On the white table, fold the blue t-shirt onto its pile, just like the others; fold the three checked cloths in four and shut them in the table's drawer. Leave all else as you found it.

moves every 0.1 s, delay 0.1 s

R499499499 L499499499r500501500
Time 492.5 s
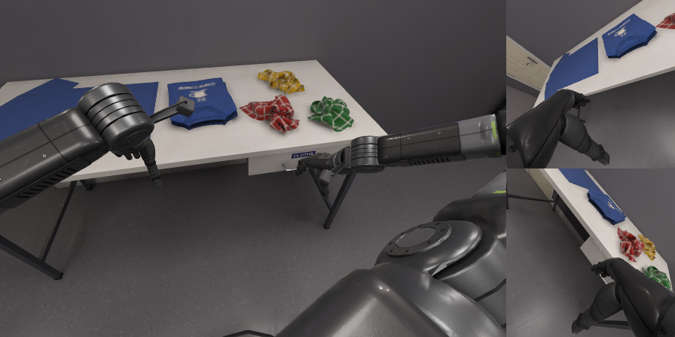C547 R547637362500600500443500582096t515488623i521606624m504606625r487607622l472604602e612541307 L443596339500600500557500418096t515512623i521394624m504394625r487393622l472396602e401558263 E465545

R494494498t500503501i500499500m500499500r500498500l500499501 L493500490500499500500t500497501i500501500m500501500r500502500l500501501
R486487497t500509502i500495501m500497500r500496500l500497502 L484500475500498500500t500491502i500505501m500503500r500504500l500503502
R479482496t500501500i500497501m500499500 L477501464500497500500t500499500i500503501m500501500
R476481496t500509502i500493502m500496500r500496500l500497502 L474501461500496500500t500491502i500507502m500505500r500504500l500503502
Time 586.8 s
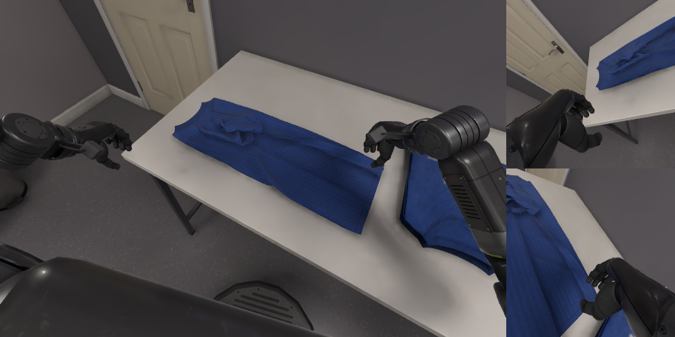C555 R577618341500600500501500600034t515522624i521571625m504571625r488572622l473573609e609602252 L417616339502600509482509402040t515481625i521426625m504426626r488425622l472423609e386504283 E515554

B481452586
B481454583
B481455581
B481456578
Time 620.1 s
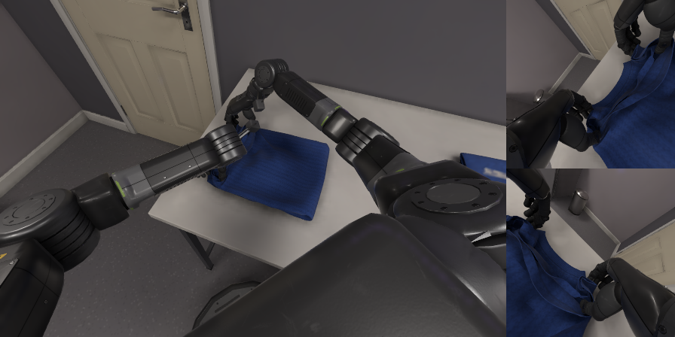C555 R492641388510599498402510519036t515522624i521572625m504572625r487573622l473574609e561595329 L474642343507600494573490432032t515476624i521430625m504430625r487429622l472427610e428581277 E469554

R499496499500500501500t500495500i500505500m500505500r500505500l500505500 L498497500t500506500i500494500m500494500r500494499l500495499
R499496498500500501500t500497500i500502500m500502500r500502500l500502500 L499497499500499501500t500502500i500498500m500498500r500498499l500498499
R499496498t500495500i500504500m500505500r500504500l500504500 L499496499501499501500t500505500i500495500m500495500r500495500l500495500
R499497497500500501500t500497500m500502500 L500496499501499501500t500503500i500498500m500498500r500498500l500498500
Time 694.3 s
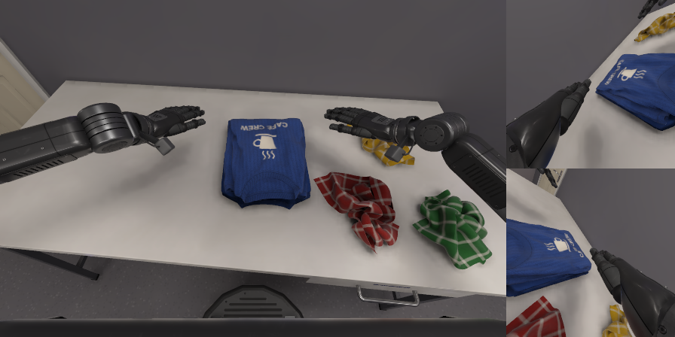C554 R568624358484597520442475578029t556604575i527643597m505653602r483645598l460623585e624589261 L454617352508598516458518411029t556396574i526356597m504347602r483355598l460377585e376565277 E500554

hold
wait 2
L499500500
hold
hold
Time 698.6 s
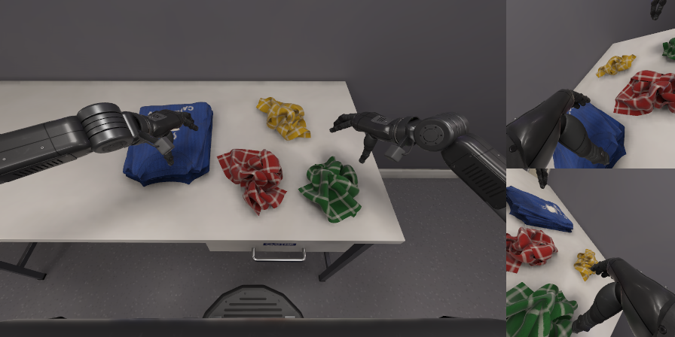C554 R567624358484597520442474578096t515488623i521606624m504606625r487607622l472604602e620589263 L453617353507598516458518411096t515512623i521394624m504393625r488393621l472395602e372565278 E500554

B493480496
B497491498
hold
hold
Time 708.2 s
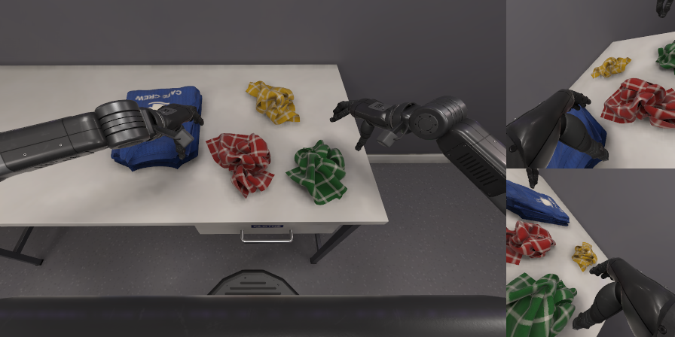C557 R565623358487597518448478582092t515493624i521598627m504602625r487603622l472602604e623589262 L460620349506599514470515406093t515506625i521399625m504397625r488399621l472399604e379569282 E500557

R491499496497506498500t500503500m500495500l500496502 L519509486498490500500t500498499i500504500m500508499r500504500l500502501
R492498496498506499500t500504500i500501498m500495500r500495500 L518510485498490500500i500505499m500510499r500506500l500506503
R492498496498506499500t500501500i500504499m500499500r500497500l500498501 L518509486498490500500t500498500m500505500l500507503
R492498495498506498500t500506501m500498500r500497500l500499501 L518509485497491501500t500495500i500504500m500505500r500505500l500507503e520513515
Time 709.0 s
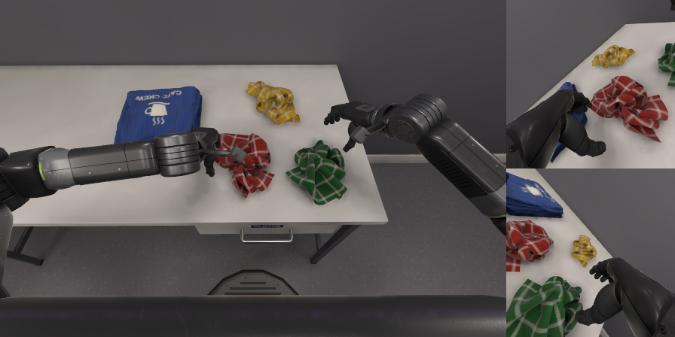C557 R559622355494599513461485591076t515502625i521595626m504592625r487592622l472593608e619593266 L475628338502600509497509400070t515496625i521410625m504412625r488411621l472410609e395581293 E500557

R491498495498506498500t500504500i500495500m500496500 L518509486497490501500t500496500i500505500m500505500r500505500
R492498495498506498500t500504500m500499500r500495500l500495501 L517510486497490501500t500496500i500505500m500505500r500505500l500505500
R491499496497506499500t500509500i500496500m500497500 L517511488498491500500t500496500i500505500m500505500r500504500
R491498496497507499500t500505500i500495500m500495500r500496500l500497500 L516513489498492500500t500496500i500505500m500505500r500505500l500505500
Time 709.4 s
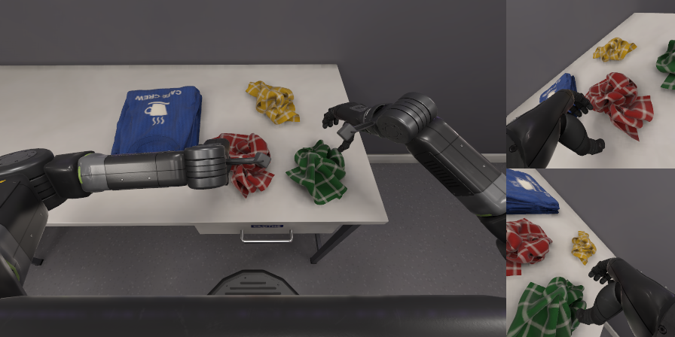C557 R555622353497599510469489595066t515506624i521587625m504587625r487586622l472588609e616595268 L482632332500600505511505401059t515492625i521417625m504418625r488418621l472416609e406587298 E500557

R491498496497509499500t500505500i500495500r500495500l500496500 L515515491499493500500t500496500i500505500m500504500
R492498496497511499500t500504500i500495500m500495500r500495500l500496500 L514517492500495500500t500496500i501505500m500505500r500505500l500504500
R491499495497511499500t500504500i500495500m500495500r500495500l500496500 L513519493500496500500t500496500i501505500l500503500
R491499495496511499500t500504500i500495500m500495500r500495500l500496500 L512520494500496500500t500496500i500505500m500505500r500505500l500505500e516510499
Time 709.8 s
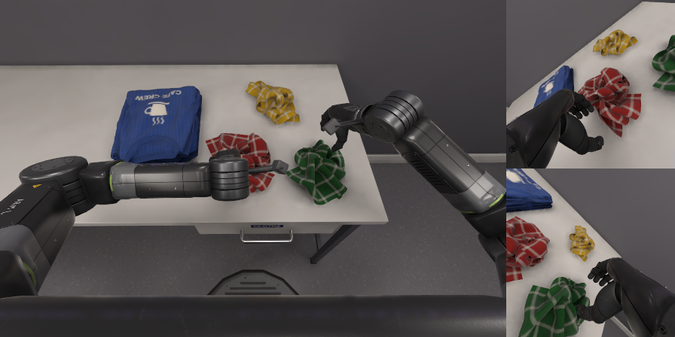C557 R552622352499600506481494598053t515513624i521581625m504582625r487581622l472583609e612598272 L489638329500600504521504402048t515487625i521423625m504424625r488423621l472422609e415594298 E500557

R491498496496511499500t500504500i500495500m500495500r500495500l500496500 L512520495500496500500t500495500i500504500
R492498497497511499500t500504500i500495500m500495500r500495500l500496500 L511518496500497500500t500495500
R494499497498507500500t500504500i500496500m500495500l500496500 L507512496t500495500
R497499498499503500500t500501500i500499500m500499500 Li500502500m500501500
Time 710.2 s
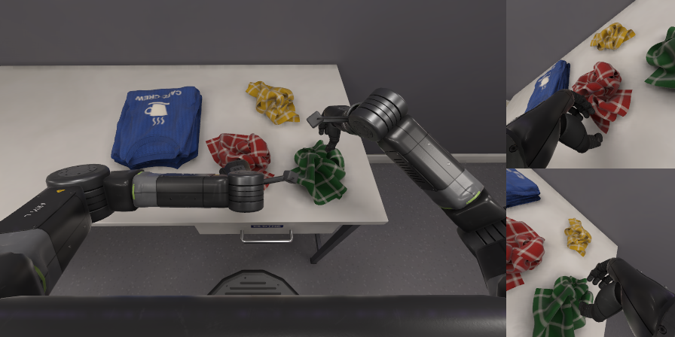C557 R549622350500600501497499600042t515518624i521575625m504575625r487574622l472578609e606600276 L494647327499600503526503403038t515481625i521428625m504428625r488428621l472426609e422599297 E500557

Rt500505500i500497500m500499500 Li500501500m499500500
Rt500499500i501500500
Rt500505500i500497500m500498500 Li500499500
Rt500499500i500501500m500499500
hold
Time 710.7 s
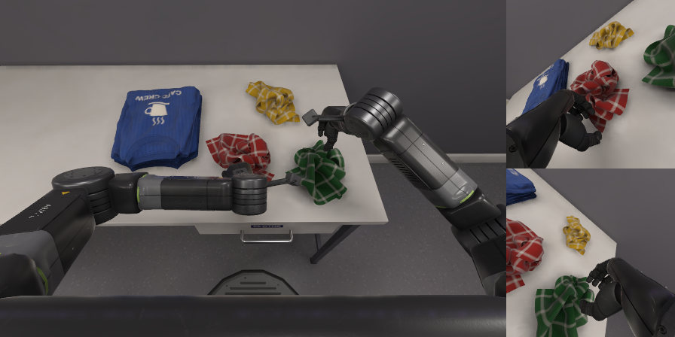C557 R549622350500600500500500600034t515522624i521571625m504572625r487573622l472575609e605601277 L495648326499600503526503404034t515478625i521429625m504429625r488428621l472426609e422600297 E500557

R498499499t500499500i500501500
hold
hold
hold
L498507499500498500500
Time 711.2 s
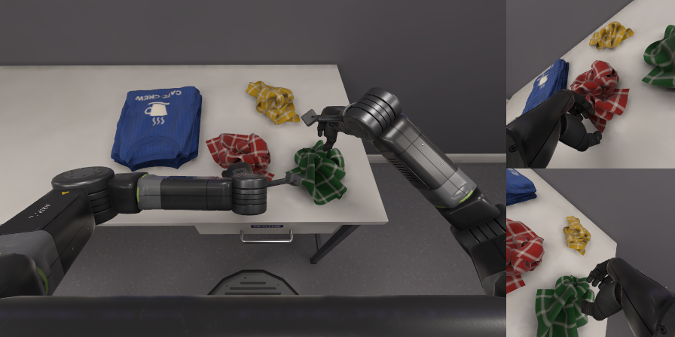C557 R548622350500600500499500600036t515521624i521572625m504572625r487573622l472575609e605601277 L495648326499600503526503404034t515478625i521429625m504429625r488428621l472426609e422600297 E500557

L497515498500497500500
L496518498500496500500
L497515498501496500500
L498513498
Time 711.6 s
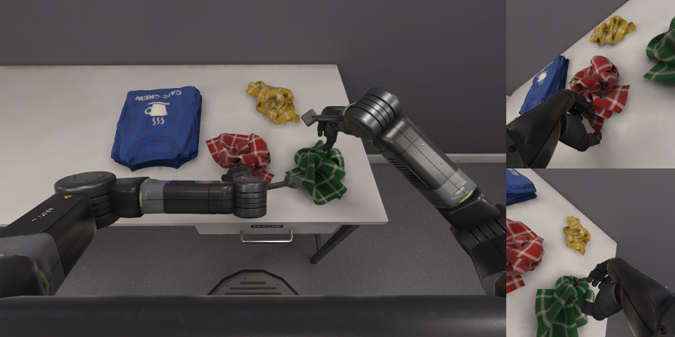C557 R548622350500600500499500600036t515521624i521572625m504572625r487573622l472575609e605601277 L494653326499600503530503405034t515478625i521429625m504429625r488428621l472426609e423602295 E500557

L499510499
L499508499
L499506499
L499504499
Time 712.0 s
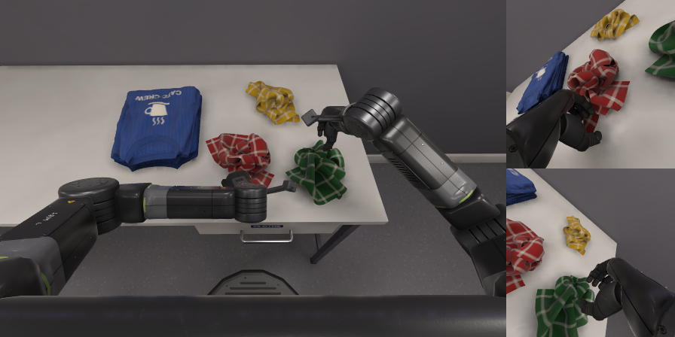C557 R548622350500600500499500600036t515521624i521572625m504572625r487573622l472575609e605601277 L493658326499600504532504405034t515478625i521429625m504429625r488428621l472426609e423604294 E500557

hold
hold
Lt500499500r500503500l500502500
Lt500495499i500503500m501501500r500506500l500506500
Lt500490498i500505499m501502499
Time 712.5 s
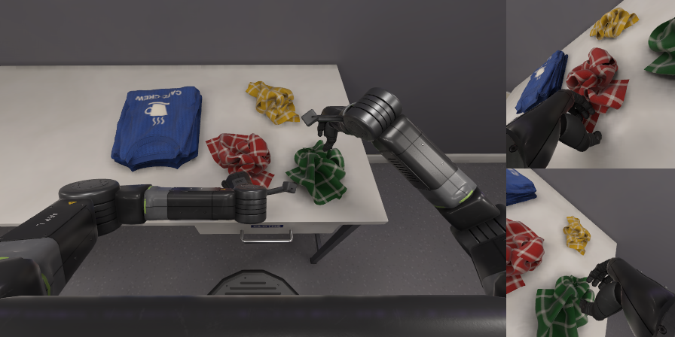C557 R548622350500600500499500600036t515521624i521572625m504572625r487573622l472575609e605601277 L493659326499600503532504405034t515478625i521429625m504429625r488429621l472427609e423604294 E500557

Lt501486497i500507499m500504499
Lt501488497i500506498m500504499r500502500
Lt501492498i500505499m500504500r500502500l501502500
Lt500499500i500501500m500502500r500503500l500503500
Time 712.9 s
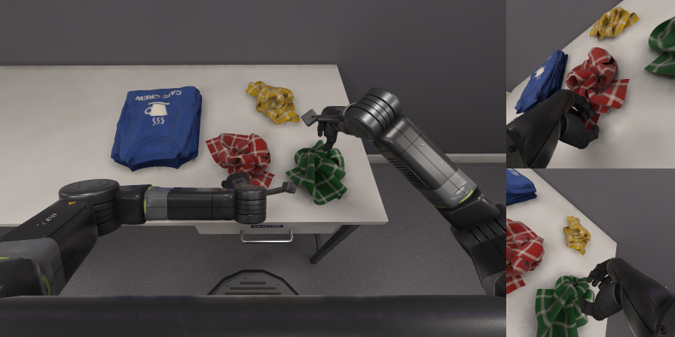C557 R548622350500600500499500600036t515521624i521572625m504572625r487573622l472575609e605601277 L493659326499600503532504405016t516465622i521436624m504432624r488434621l472432609e423604293 E500557

Lt499510503i500495502m500498501r499500500l501500500
Lt499505502i500498501m500499501r500502500l500502500
Lt499505502m500501501r500499500l500499500
Lt500500501m500501500r500502500l500502500
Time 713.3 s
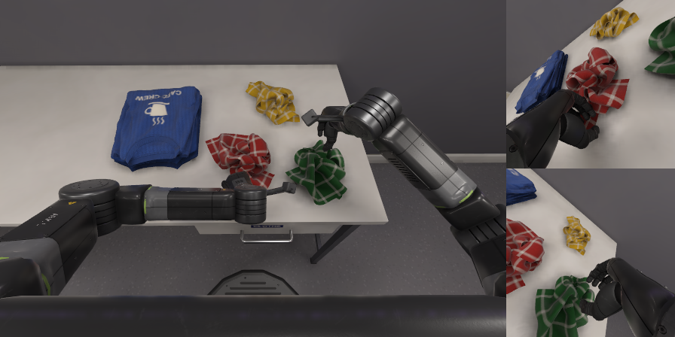C557 R548622350500600500499500600036t515521624i521572625m504572625r487573622l472575609e605601277 L493659326499600504532504405020t515468623i521435625m504433625r487436621l473434609e423604293 E500557

Lt500494499i500503499m500502499r500502500l500502500
Lt500493498i500504499m500502499r500503500l500503500
Lt501490497i500505499m500503499
Lt501492497i500504499
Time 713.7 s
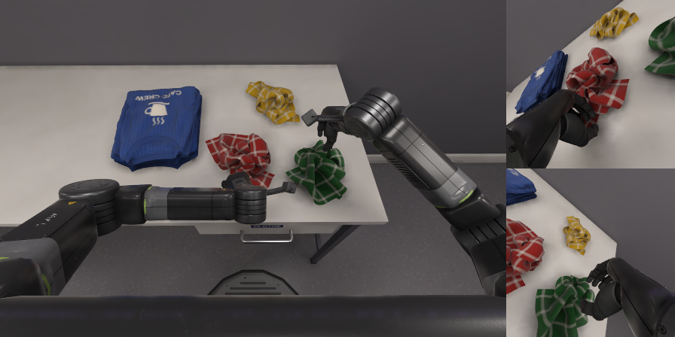C557 R548622350500600500499500600036t515521624i521572625m504572625r487573622l472575609e605601277 L493659326499600504532504405011t515463622i521438624m504435624r488439621l472437609e423604293 E500557

Lt499507502i500497501m500500501r500499500l500498500
Lt499508503m500498501r500501500l500501500
Lt500501501i500499500m500500501
Lt500503501i500498501m500500501r500501500l500501500
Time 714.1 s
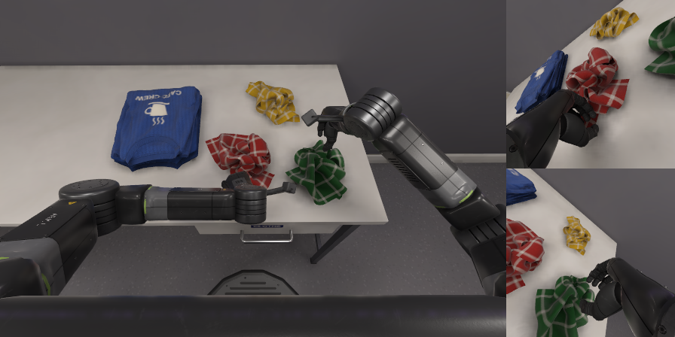C557 R548622350500600500499500600036t515521624i521572625m504572625r487573622l472575609e605601277 L493659326499600504532504405014t515465623i521437625m504436625r488439621l472437609e423604293 E500557

Lt500497499i500501500m500502500r500501500l500501500
Lt500495499i500503500m500502499r500501500
Lt500502501i500501500m500503500r500499500l500499500
Lt500503501i500499500m500501500r500501500l500501500
Lt500498500i500501500m500502500r500502500l500502500
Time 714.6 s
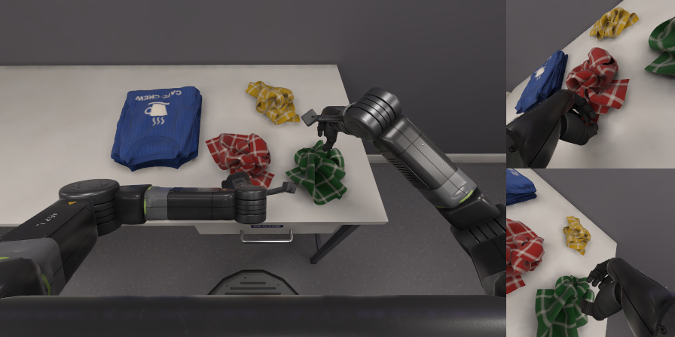C557 R548622350500600500499500600036t515521624i521572625m504572625r487573622l472575609e605601277 L493659326499600504532504405009t515463623i521439625m504439625r488440621l472438609e423604293 E500557

Lt500501501i500503501m500503500r500501500l500501500
hold
Lt500501500i500499500m499500500r500502500l500502500
Lt500494499i500502499m500501500r500504500l500504500
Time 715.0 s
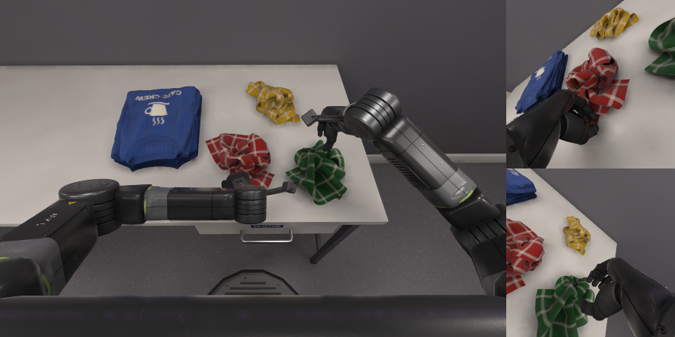C557 R548622350500600500499500600036t515521624i521572625m504572625r487573622l472575609e605601277 L493659326499600504532504405008t515464624i521441626m504441625r488441621l472439609e423604293 E500557

Lt500499500i500503500m500503500r500502500l500502500
Lt500498500i500503500m500501500r500503500l501503500
Lt501494498i500505499m500502499r500503500l501503500
Lt501488496i499507498m500503499r500503500l500503500
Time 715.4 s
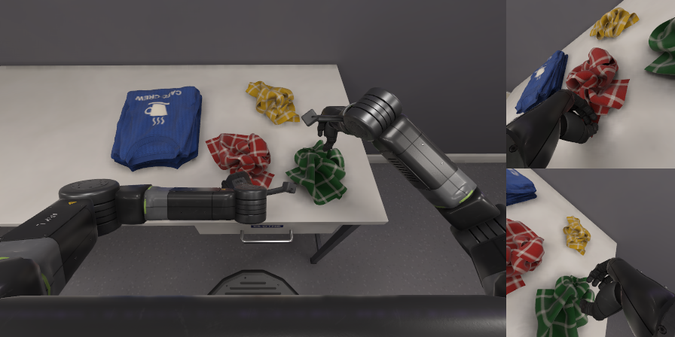C557 R548622350500600500499500600036t515521624i521572625m504572625r487573622l472575609e605601277 L493659326499600504532504405003t515461624i521443625m504443625r488445622l472443609e423604293 E500557

Li499506498
Lr500501500l500501500
Lt501493498i500506498m500502500r500501500l500501500
Lt500505502i501501500m500501501r500502500l500502500
Lt500502502i500503500m500503501r500505500l500505500
Li500503501m500504501
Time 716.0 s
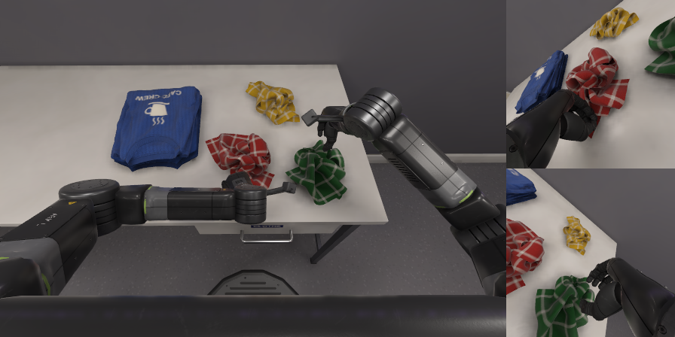C557 R548622350500600500499500600036t515521624i521572625m504572625r487573622l472575609e605601277 L493659326499600504532504405000t515456623i521445625m504446625r488448622l472447609e423604293 E500557

Lt500498501i500504500m500504500
Lt500496500i500506499m500505500
Lt500495500i500506499
Lt501496499i499504499m500501500
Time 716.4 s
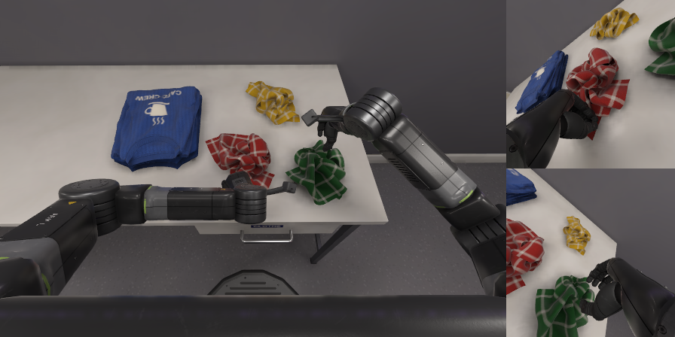C557 R548622350500600500499500600036t515521624i521572625m504572625r487573622l472575609e605601277 L493659326499600504532504405000t515458625i521448626m504451625r488453621l472451609e423604293 E500557

Lt501489496i499507497m500502498
Lt502482494i499511496m501505498
Lt502481494i499512496m501506498
hold
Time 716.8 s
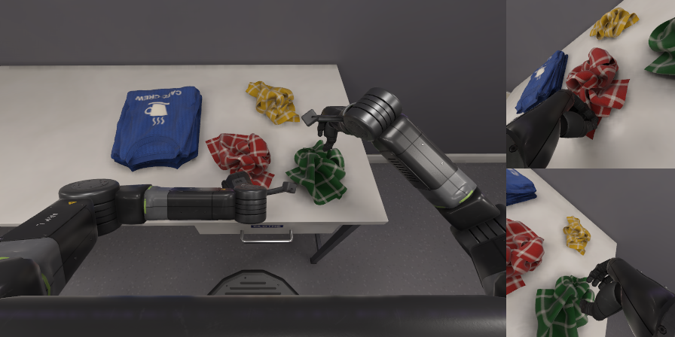C557 R548622350500600500499500600036t515521624i521572625m504572625r487573622l472575609e605601277 L493659326499600504532504405000t514456625i522449626m504452625r488453621l472451609e423604293 E500557

hold
L499495499i497512495e499496504
L498490499
L496486499
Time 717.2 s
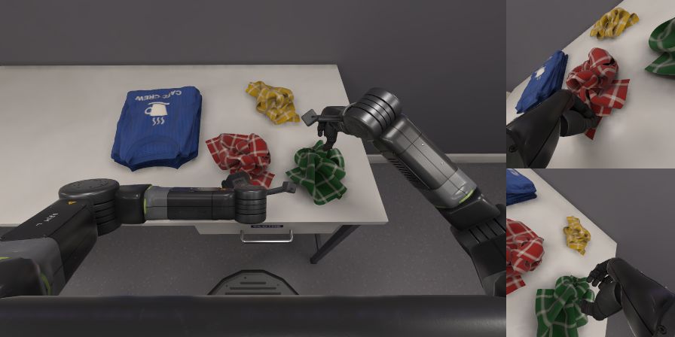C557 R548622350500600500499500600036t515521624i521572625m504572625r487573622l472575609e605601277 L493658326499600503532504405000t515454625i522448626m504453626r488453621l472451609e423604294 E500557

L495485498500501500500
L491484498500504500500
L487483498500507500500
L483482498500510500500
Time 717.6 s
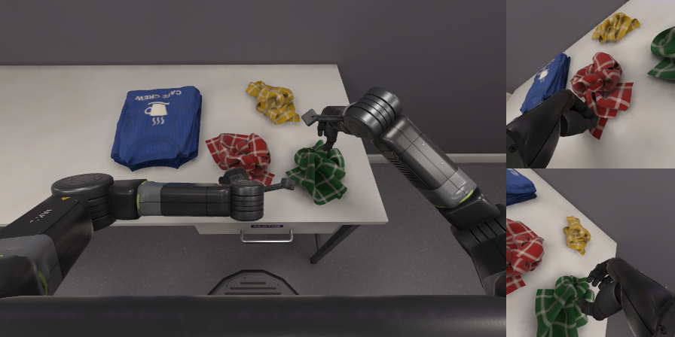C557 R548622350500600500499500600036t515521624i521572625m504572625r487573622l472575609e605601277 L491653326499600504530504405000t514454625i521447626m504453626r488453621l472451609e420601295 E500557

L481482498500511500500t501502499i500502499m500497499r500496500l500496500
L479482498500511500500
L478484498500512500500t500502499i501502499m500497500r500497500e466479496
L477487499501514499500t500498499i500504499e464477492
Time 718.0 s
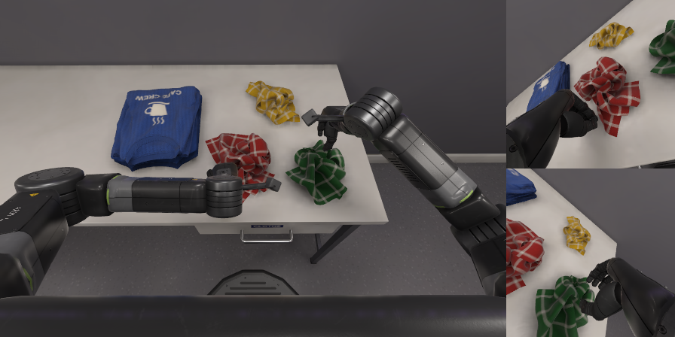C557 R548622350500600500499500600036t515521624i521572625m504572625r487573622l472575609e605601277 L484646325499600504515504401000t515456625i521447626m504451625r488450621l472448609e409595294 E500557

L476490499502515499500t500496498i500504499m499500500e463477488
L476492499502516500500m500501500
L475493499502516500500t500497499
L476493499502516500500
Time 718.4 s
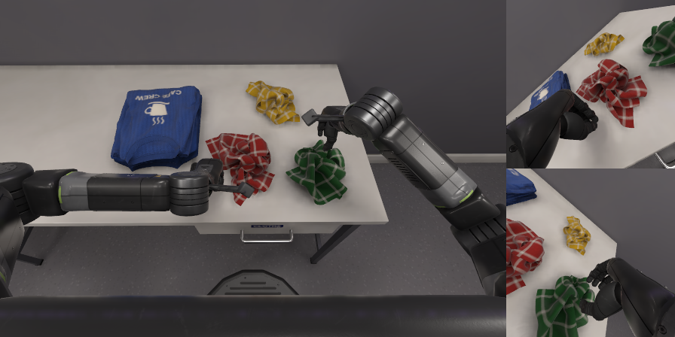C557 R548622350500600500499500600036t515521624i521572625m504572625r487573622l472575609e605601277 L475641325501600506495506400000t514457624i522448626m504450625r488449621l472447609e395586290 E500557

L477493499503515500500
L485495500502510500500
hold
hold
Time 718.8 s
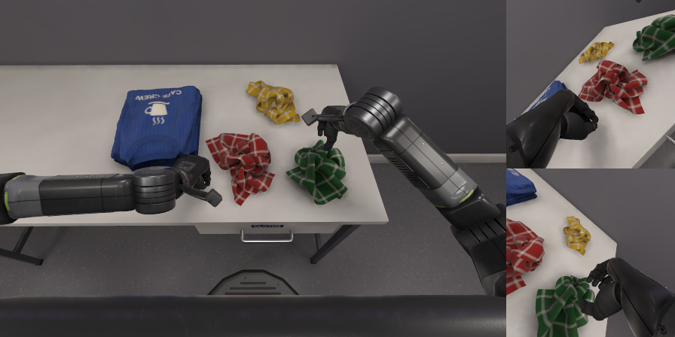C557 R549622350500600500499500600036t515521624i521572625m504572625r487573622l472575609e605601277 L467639325502600509475509403000t514457624i522448626m504451625r488449621l472447609e383578282 E500557

Li500502499
hold
L500499499
Li499503499
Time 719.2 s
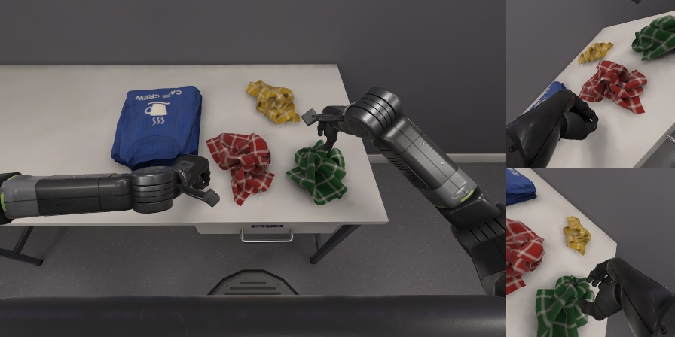C557 R548622350500600500499500600036t515521624i521572625m504572625r487573622l472575609e605601277 L466639325502600509475509404000t515457624i522448626m504451625r488449621l472447609e383578282 E500557

hold
hold
hold
Li500503499
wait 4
L508501499499496500500
L515504498499493500500t500499499i500501499m500499500r500499500
L520505498498491500500t500505500i500495501m500494501r500494500l500495500
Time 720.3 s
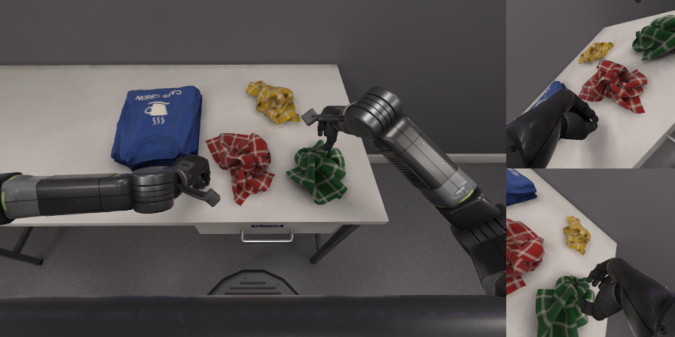C557 R549622350500600500499500600036t515521624i521572625m504572625r487573622l472575609e605601277 L467639325502600508477508403000t515457624i522448626m504451625r488449621l472447609e384579283 E500557

R501499500 L519505499498491500500t500504500i500497500m500496500r500497500l500497500
L520505499498490500500t500509500i501491501m500492500r500493500l500494500e526514517
L519505498498490500500t500503500i499498499m500497499r500498500l500497500
L519505498498490500500t500507500i499494499m500493500r500493500l500493500
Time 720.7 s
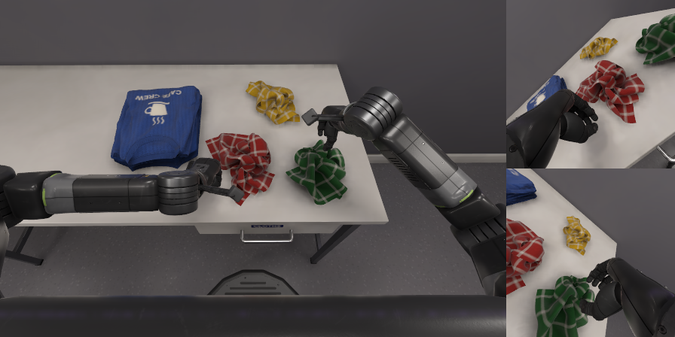C557 R549622350500600500499500600036t515521624i521572625m504572625r487573622l472575609e605601277 L475642325501600506490506401003t514462624i522443626m504445625r488444621l472443609e393586289 E500557

L518506498498491500500t500503500i499498499m500497500r500497500l500496500
L518506499499491500500t501507500i500493500m500492500r500492500l500492500
L517507499499491501500t501503500i500498500m500497500r500497500l501497500
L516508499498492501500t500506500i500494500m500493500r500494500l501493500
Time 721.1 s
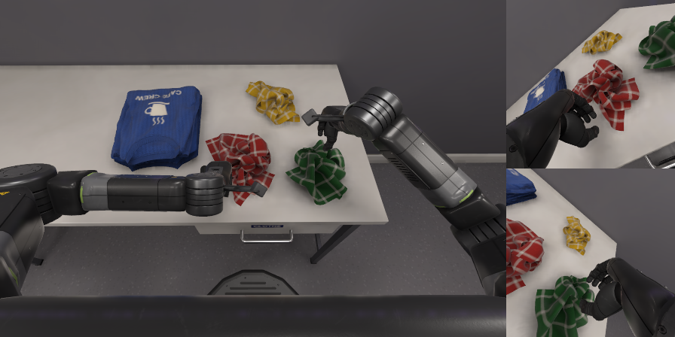C557 R549622350500600500499500600036t515521624i521572625m504572625r487573622l472575609e605601277 L483645324501600503503503400015t515468624i521438625m504438625r488438621l472436609e404592293 E500557

L515510500498494500500t500503500i500497500m500497500r500497500l500497500
L514512500499495499500t500505500i500495500m500495500r500495500l500495500e518508504
L511512500499496500500r500497500
L506507500l500498500
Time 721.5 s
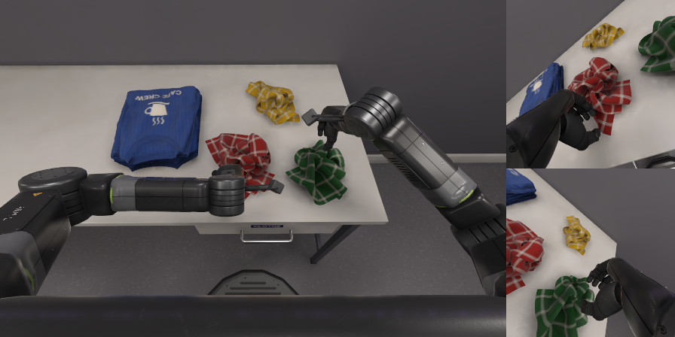C557 R549622350500600500499500600036t515521624i521572625m504572625r487573622l472575609e605601277 L489649324500600501513500401026t515473624i521432625m504432625r488432621l472430609e413597295 E500557

L502503499
hold
hold
hold
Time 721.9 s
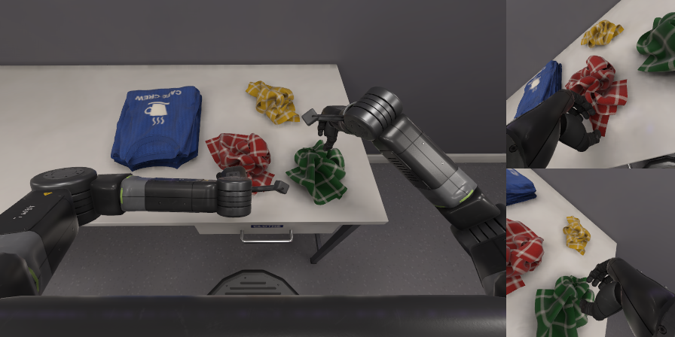C557 R549622350500600500499500600036t515521624i521572625m504572625r487573622l472575609e605601277 L491651325500600500515500401030t515476624i521431625m504430625r488430621l472428609e415598296 E500557

L497506502502498500500
L496514504503497500500
L496517503502497500500
L497513502
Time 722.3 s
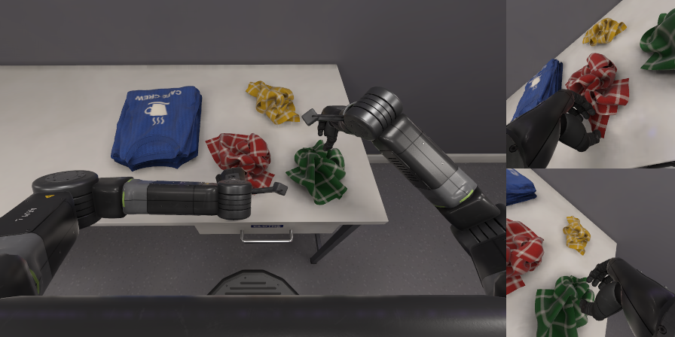C557 R549622350500600500499500600036t515521624i521572625m504572625r487573622l472575609e605601277 L490655326500600502517502402030t515476624i521431625m504430625r488430621l472428609e415599295 E500557

L498510501
L498508500
L499504499
hold
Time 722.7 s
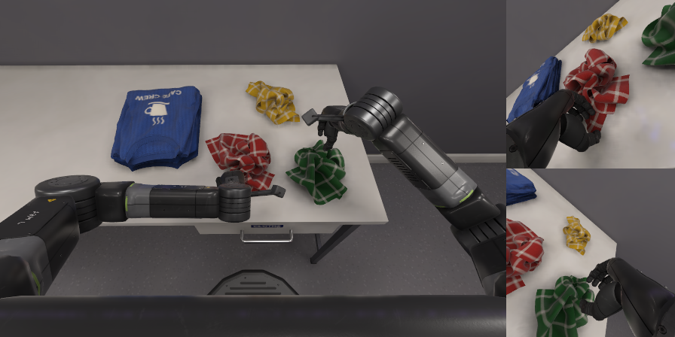C557 R549622350500600500499500600036t515521624i521572625m504572625r487573622l472575609e605601277 L489659327500600503518503402030t515476624i521431625m504431625r488430621l472428609e416601293 E500557

L499502499t500498500i500501500r500505500l500505500
Lt501493499i500503499m500501500
Lt501489498i500505499m500503499
Lt501489498i499506499r500502500l500502500
